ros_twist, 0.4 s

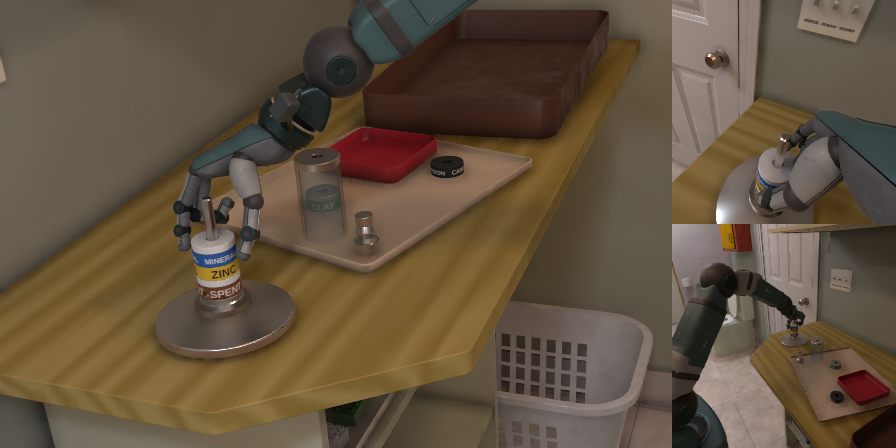R 721 217 98, 14 46 -88, 96 -29 0, 39, tips 15 10 124, 15 84 126, 6 44 74. Base. Camera 374 1159 565, 20 -89 -42, -98 -17 -10

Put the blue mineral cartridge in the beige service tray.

twist: {linear: {x: 0.000, y: 0.000, z: 0.000}, angular: {x: 0.00, y: 0.00, z: 0.00}}
gripper: {position: 0.031}
thumb: {thumb_x: 0.000, thumb_y: 0.014, thumb_z: 0.000}
index: {index_x: 0.000, index_y: -0.018, index_z: 0.000}
middle: {middle_x: 0.000, middle_y: 0.000, middle_z: 0.000}
cmd_vel: {linear: {x: 0.000, y: 0.000}, angular: {z: 0.000}}
